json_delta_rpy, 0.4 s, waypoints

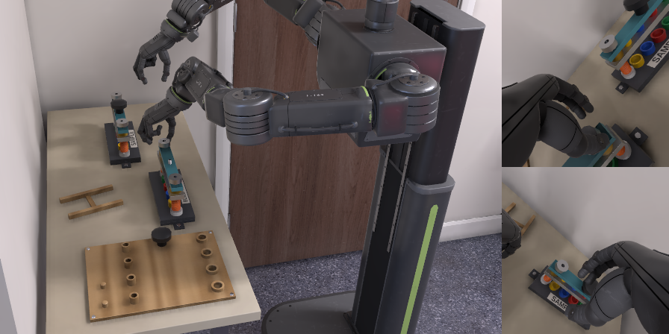R 494 -310 213, 0 0 -100, 100 0 0, 35, tips 13 15 104, 20 63 105, 5 63 105, -8 34 55, -18 33 50. L 504 -185 108, -1 0 -100, -98 22 1, 32, tips 19 -16 104, 20 -60 105, 5 -61 105, -8 -34 56, -18 -33 50. Base. Camera 666 1126 856, -25 -81 -53, -96 27 4

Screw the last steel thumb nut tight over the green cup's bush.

{"right": {"position": {"x": -0.1, "y": 0.4, "z": 0.1}, "rotation": {"roll": -0.1, "pitch": -0.1, "yaw": 0.6}, "grip": 0.43, "thumb": {"thumb_x": 0.1, "thumb_y": -0.1, "thumb_z": 0.0}, "index": {"index_x": 0.0, "index_y": 0.2, "index_z": 0.0}, "middle": {"middle_x": 0.9, "middle_y": 0.6, "middle_z": 0.1}, "ring": {"ring_x": 0.0, "ring_y": 0.0, "ring_z": 0.1}, "little": {"little_x": 0.2, "little_y": 0.0, "little_z": -0.7}}, "left": {"position": {"x": -20.9, "y": 36.9, "z": 0.0}, "rotation": {"roll": 0.0, "pitch": 0.0, "yaw": -0.2}, "grip": 0.37, "thumb": {"thumb_x": -7.2, "thumb_y": -2.5, "thumb_z": -0.3}, "index": {"index_x": 0.1, "index_y": -0.2, "index_z": 0.5}, "middle": {"middle_x": 0.0, "middle_y": -0.4, "middle_z": -0.1}, "ring": {"ring_x": -0.1, "ring_y": 0.2, "ring_z": -0.8}, "little": {"little_x": 0.2, "little_y": 0.1, "little_z": 0.0}}, "base": {"forward": 0.1, "left": 0.1, "turn_left": 0.1}}
